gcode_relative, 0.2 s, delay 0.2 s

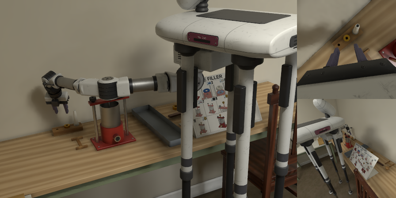R 833 347 143, 26 -27 -93, -72 -70 0, 46. Base. Camera -789 1124 894, 70 -60 -38, -66 -75 -5

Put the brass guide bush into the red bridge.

G91 G1 X7.3 Y-8.5 Z-24.9 A-0.5 B-0.1 C-0.5 S45.8
